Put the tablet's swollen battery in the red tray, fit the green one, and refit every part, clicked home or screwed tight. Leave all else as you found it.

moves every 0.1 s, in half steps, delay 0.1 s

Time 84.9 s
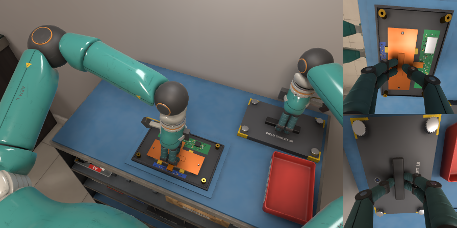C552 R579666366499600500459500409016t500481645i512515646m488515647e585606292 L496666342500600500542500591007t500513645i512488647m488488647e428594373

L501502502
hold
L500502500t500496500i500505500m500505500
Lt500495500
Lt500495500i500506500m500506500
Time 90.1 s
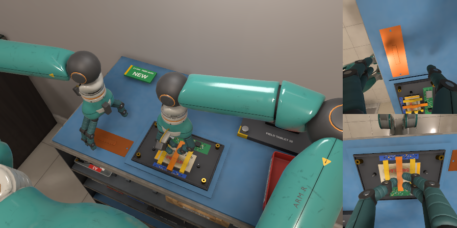C552 R498660345500600500409500542009t500486645i512513646m488512646e562590310 L448658360499600500565501576122t500571646i512431647m488431647e374596365

L516500505500528500500t500503500
L516502505501530502500
L516500505501530502500
L516500505501528502500
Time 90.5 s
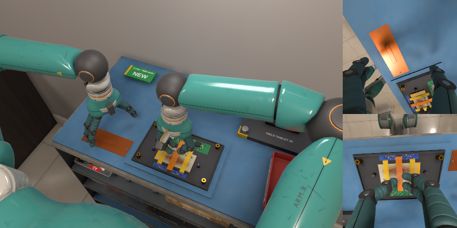C552 R498660345500600500409500542009t500486645i512513646m488512646e562590310 L452658362498600501581501559126t500575646i512426646m488426646e378595367

L516500505501528502500
L516500505501530502500
L516500505501530502500
L516500505501530502500
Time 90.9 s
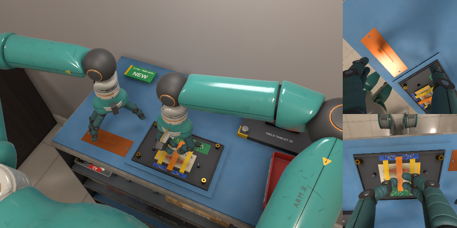C552 R498660345500600500409500542009t500486645i512513646m488512646e562590310 L456658363497600501592502539126t500575646i512426646m488426646e382596370

L516500505500528500500
L516500505500528500500e514496504
L516500505501528502500
L516498505501530502500
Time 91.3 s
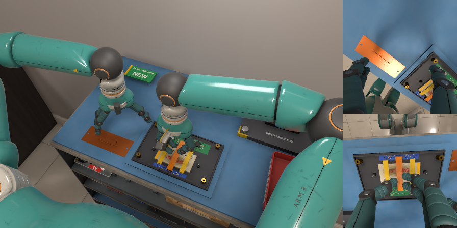C552 R498660345500600500409500542009t500486645i512513646m488512646e562590310 L459658364496600502598503518126t500575646i512426646m488426646e386596371

L516500505499530503500
L516500505499528503500
L516500505501528502500
L516500505501530502500
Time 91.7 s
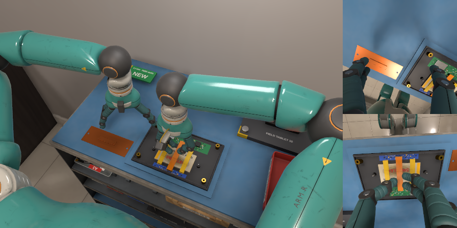C552 R498660345500600500409500542009t500486645i512513646m488512646e562590310 L463658365495600503600505495126t500575646i512426646m488426646e391596373

L516500505499530503500
L516500505499528503500
L516502503501528502500
L514502504501528502500
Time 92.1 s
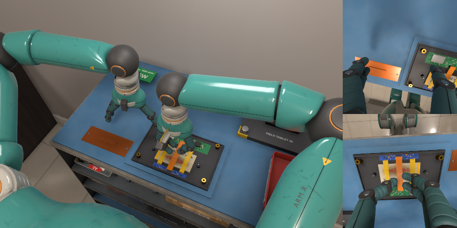C552 R498660345500600500409500542009t500486645i512513646m488512646e562590310 L467658366494600503596507473126t500575646i512426646m488426646e395597374

L512504505499530503500
L512504505499528503500e513498502
L509504503501520502500
L507506502500514500500
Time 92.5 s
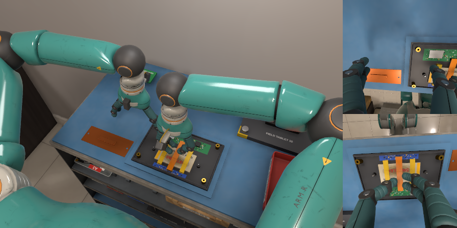C552 R498660345500600500409500542009t500486645i512513646m488512646e562590310 L469659367493600504588508453126t500575646i512426646m488426646e398598375

L504508501
L504508501
L504510501
L503510501
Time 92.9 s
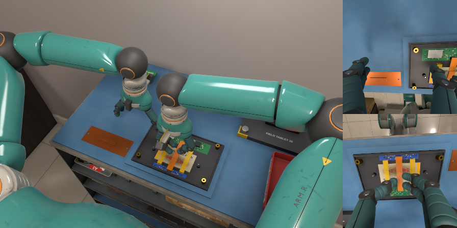C552 R498660345500600500409500542009t500486645i512513646m488512646e562590310 L471661367493600504586508449126t500575646i512426646m488426646e400599375

L501510502
L500510500
L500510500
L500510500
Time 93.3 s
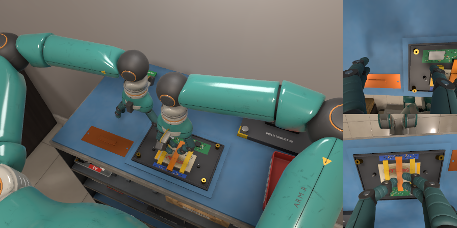C552 R498660345500600500409500542009t500486645i512513646m488512646e562590310 L471663368493600504586508449126t500575646i512426646m488426646e400600376

L500510500
L500510500
L500514500
L500518500
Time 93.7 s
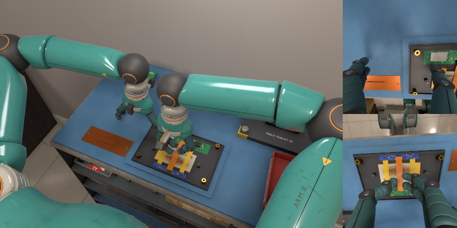C552 R498660345500600500409500542009t500486645i512513646m488512646e562590310 L471665368493600504586508449126t500575646i512426646m488426646e400601376

L500520500
L500518500
L500516500
L500520500
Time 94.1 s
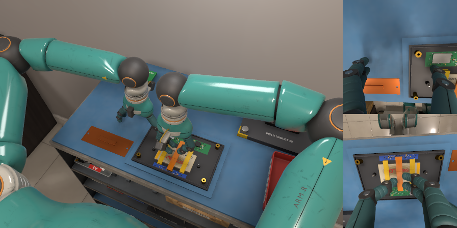C552 R498660345500600500409500542009t500486645i512513646m488512646e562590310 L471668368495600504586506449126t500575646i512426646m488426646e400603377

L500522500
L500522500
Lt500499500
hold
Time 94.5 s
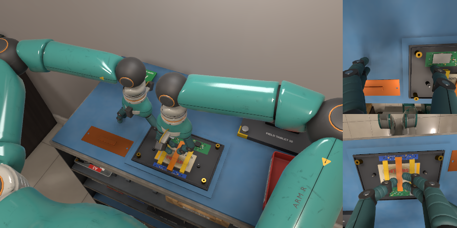C552 R497660345500600500409500542009t500486645i512513646m488512646e562590310 L471669368498600503586503449126t500576645i512426646m488426646e398604376

hold
Lt500498501
hold
Lt500497501
hold
R503500503 Lt500496502
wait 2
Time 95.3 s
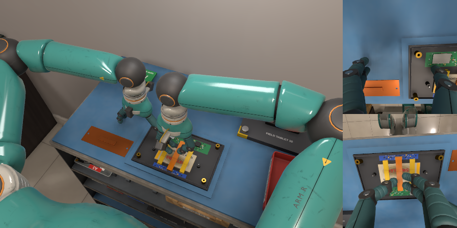C552 R498660345500600500409500542009t500486645i512513646m488512646e562590310 L471669368498600502586503449126t500577644i512426646m488426646e398604376

Lt500495502
Lt500495502
R500508500
R500520500 Lt500495503
R498526501
R498522501
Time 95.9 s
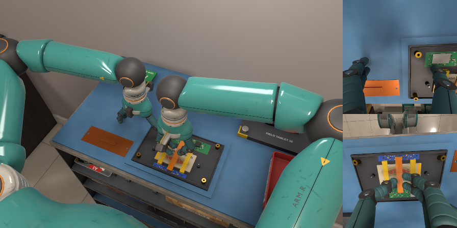C552 R498663345500600500409500542009t500486645i512513646m488512646e562591311 L471669368498600502586503449126t500576645i512426646m488426646e398604376

R501516502 Lt500494502
R501512502
R501508502
hold
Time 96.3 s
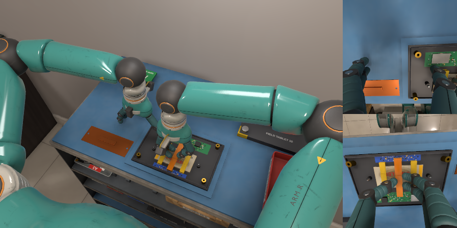C552 R497666345500600500409500542009t500486645i512513646m488512646e562593312 L471669368498600502586503449126t500576645i512426646m488426646e398604376

R503502501
Rt500505500i500496500m500495500
hold
Ri500495500m500495500
Rt500506500i500495500m500500499 Lt500494503
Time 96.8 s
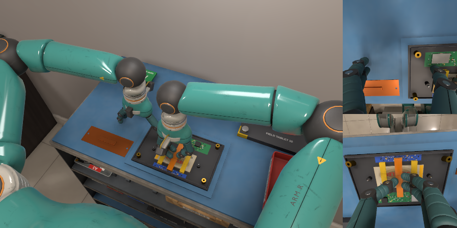C552 R498666345500600500409500542004t500489646i512510647m488510647e562593312 L471669368498600502586503449126t500576645i512426646m488426646e398604376

Ri500495500m500501500
Rt500503499i500498499m500496499
Rt500508496i500493497m500491498
Rt500514492i500489494m500487495 Lt500494502
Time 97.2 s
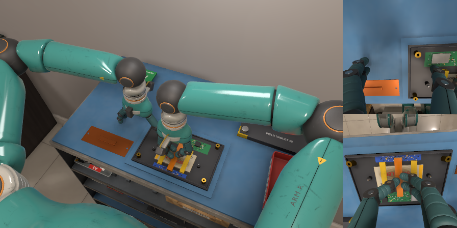C552 R497666345500600500409500542000t500492646i512508647m488508646e562593312 L471669367498600502586503449126t500575646i512426646m488426646e398604376

Rt500516491i500487494m500487494
R504504499i500488494
R506504498501500504500 Lt500493502
R506502498503500510500t500516492
R508502498506500513500
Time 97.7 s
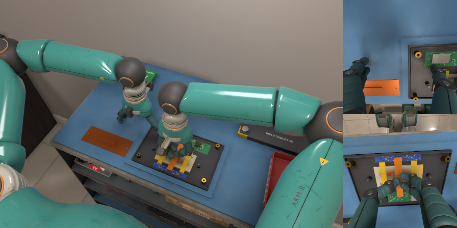C552 R498666345498600501409497542000t500492645i512508647m488508647e563593311 L471669368498600502586503449126t500576645i512426646m488426646e398604376

R508500498506502513500
R508500498504502513500 Lt500493503
R506498500505500515500
R506498500507500515500
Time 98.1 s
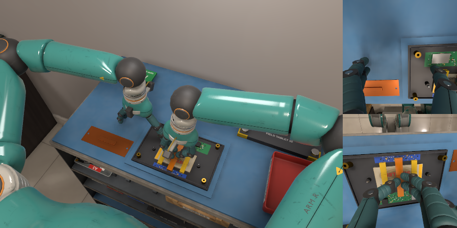C552 R498666344488599506410486542000t500494645i512509647m488509648e569595307 L471669368498600502586503449126t500576645i512426646m488426646e398604376

R506498500507500515500 Lt500492503
R506498500507500515500
R506496500507500515500e527506472
R506496500504500511500 Lt500492503
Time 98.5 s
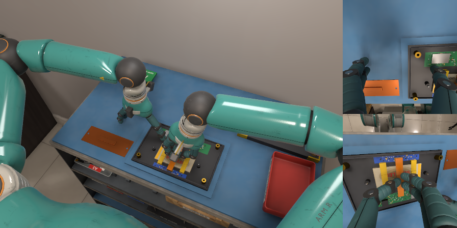C552 R499666344477597511412475540000t500497643i512504645m488506646e575598302 L471669367498600502586503449126t500575645i512426646m488426646e398604376

R502500499502500506500i500491496
hold
R501500502 Lt500492503
hold
R501490502t500508496i500493497m500492497 Lt500492504
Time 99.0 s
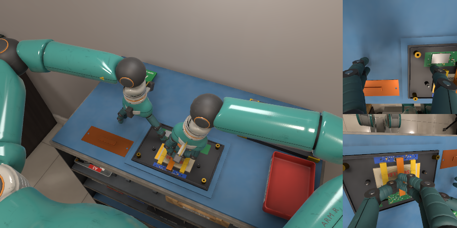C552 R499666344473596513413471540000t500498643i512503645m488504645e578598299 L471669367498600502586503449126t500575645i512426646m488426646e398604376

R501472502t500501499i500499499m500498499
R497468505494500489500t500493502i500506501m500505501
R494482508484500471500t500490502i500508501m500508501
R489494510482500464500i500507502
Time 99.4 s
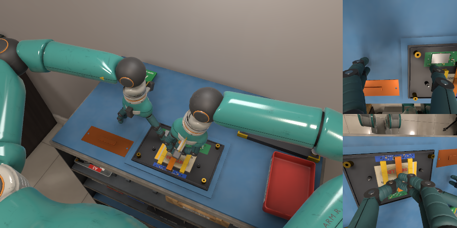C552 R499661344477597511412474540000t500496643i512505645m488505645e576596300 L471669367498600502586503449126t500575646i512426646m488426646e398604376

R490500509486500469500e433472547
R496502506489500480500e456480527 Lt500493502
R501502502495500491500
hold
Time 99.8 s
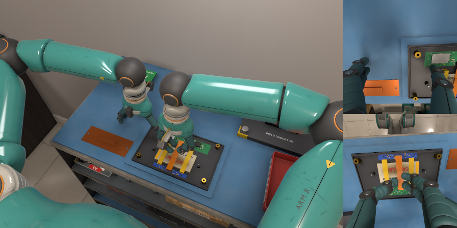C552 R498660345498600500409498542007t500488645i512511647m488511646e563590310 L471669367498600502586503449126t500575646i512426646m488426646e398604377

R501500502
hold
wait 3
R499514503499498498500
R495524504499496498500
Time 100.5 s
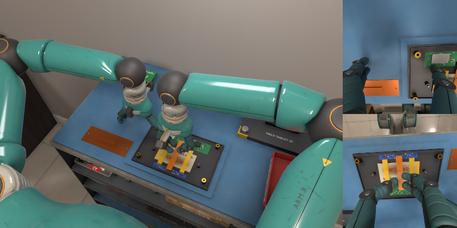C552 R498660345499600500409499542007t500488645i512512647m488512646e562590310 L471669367498600502586503449126t500575645i512426646m488426646e398604376

R495524504500496500500
R499520503
R501516502 Lt500492503
R501510502
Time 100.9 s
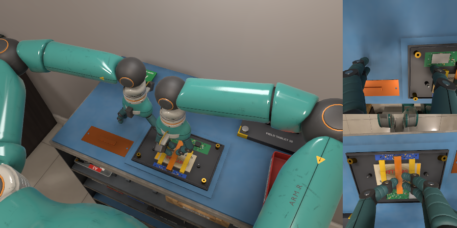C552 R497665346500600500408500540007t500488645i512512647m488512646e561592312 L471669367498600502586503449126t500575645i512426646m488426646e398604376

hold
R500504500
Rt500503500i500495499m500496500
Rt500504500i500494499
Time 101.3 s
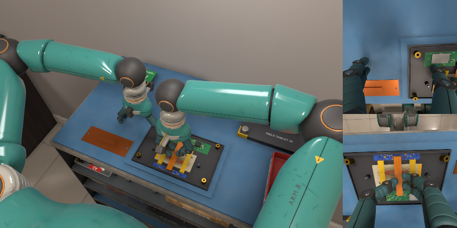C552 R497666346500600500408500540007t500488645i512512647m488512646e561593312 L471669367498600502586503449126t500575645i512426646m488426646e398604376

Ri500495500m500496500
Rt500504500i500496500m500495500
Rt500504500i500497500
Rt500502499i500498499m500499499
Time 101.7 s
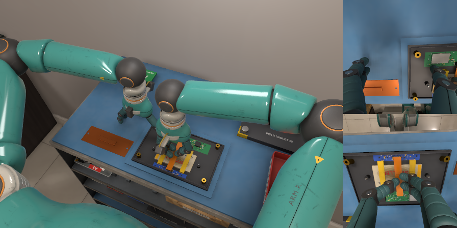C552 R497666346500600500408500540000t500491646i512507647m488507647e561593312 L471669367498600502586503449126t500575645i512426646m488426646e398604376

Rt500505497i500496498m500497498
Rt500507496i500495497m500495497
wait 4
R501502502
hold
hold
R501500502
R501496502
R501490502
R501484502
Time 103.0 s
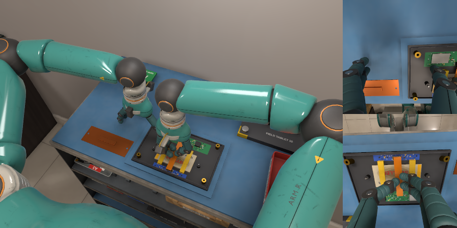C552 R497666346500600500408500540000t500491645i512507647m488507646e561593312 L471669367498600502586503449126t500575645i512426646m488426646e398604376

R501480502
R503480501
R503488501
R501496502
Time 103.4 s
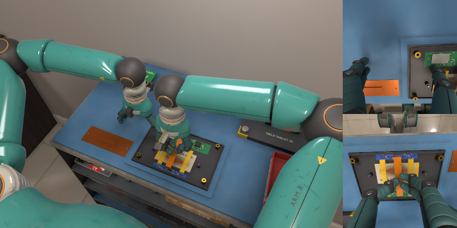C552 R497662346500600500408500540000t500491645i512507647m488507646e561591311 L471669367498600502586503449126t500575645i512426646m488426646e398604376

hold
R501500502
hold
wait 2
R511496513
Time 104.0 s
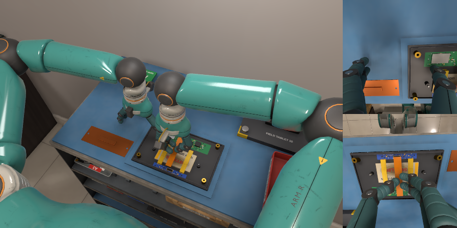C552 R497661346500600500408500540000t500491645i512507647m488507646e561591311 L471669367498600502586503449126t500575645i512426646m488426646e398604376

R523490531t500506497m500496498
R536494551e506504498
R548500571498502501500i500496498e501510504
R556502583t500505498m500497499e501518508
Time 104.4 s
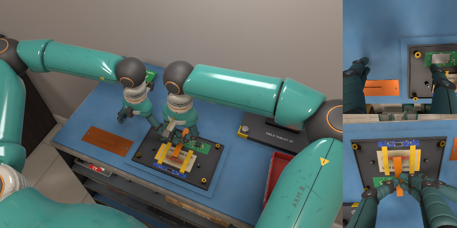C552 R503659354500600500408500540000t500491645i512507646m488507646e562591311 L471669367498600502586503449126t500575645i512426646m488426646e398604376

R559504584500502500500e494522515
R559502584e488518516
R554506577
R541516560502502499500
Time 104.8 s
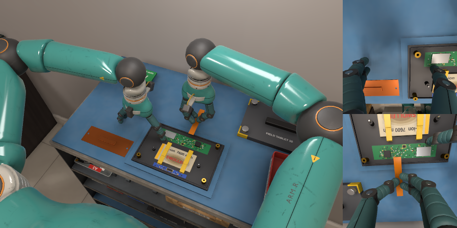C552 R516659372500600499409500541000t500491645i512507646m488507646e561596314 L471669367498600502586503449126t500575645i512426646m488426646e398604376

R528530539
R513534521
R504534507500500500500
R501526502
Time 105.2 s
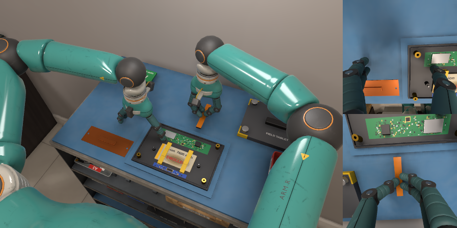C552 R521665380500600500409500542000t500491645i512507646m488507646e559601317 L471669367498600502586503449126t500575645i512426646m488426646e398604376

R500516500
R500510500
R501508502
hold
hold
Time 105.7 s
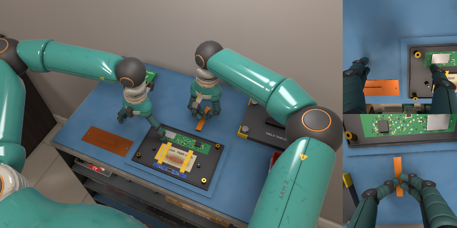C552 R521668380500600500409500542000t500491645i512507646m488507646e559603317 L471669367498600502586503449126t500575645i512426646m488426646e398604376

R501506502t500504498i500497499m500498499
R501504502t500500499i500501499m500501499 Lt500493503
R501502502t500496500i500505500m500505500
R501498502t500494501i500507501m500507501
R500480500t500493501i500506501m500506501
R499462496t500499501i500500501m500500501e498476494
R484460482t500502500e501470489
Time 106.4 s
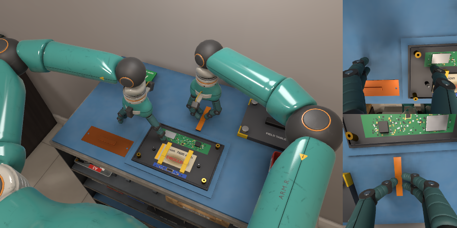C552 R521666380500600499409500542010t500486645i512512647m488513646e559602317 L471669367498600502586503449126t500576645i512426646m488426646e398604376

R463470464i500498500m500498500e501470489
R444484445
R433496429500500500500
R427502423
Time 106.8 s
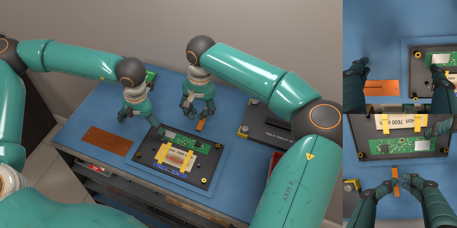C552 R513660372500600500409500542006t500488646i512511647m488511647e559596315 L471669367498600502586503449126t500575646i512426646m488426646e398604376

R427500425e489478497
R433502431e482478502
R443502441e480482504
R459502457e485490505
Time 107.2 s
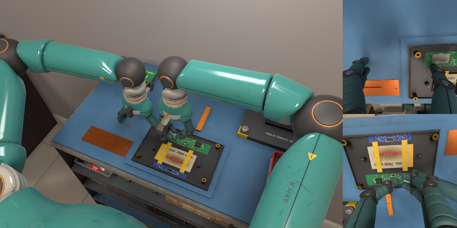C552 R497660355500600500409500542006t500488646i512511647m488511647e558591314 L471669367498600502586503449126t500575646i512426646m488426646e398604376

R472502473
R486502488
R494500496
R500500500500498500500
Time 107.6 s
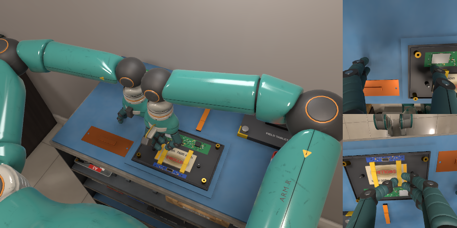C552 R490660348500600500409500542006t500488646i512511647m488511647e555590315 L471669367498600502586503449126t500575646i512426646m488426646e398604376

hold
hold
Lt500493502
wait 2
R500516500
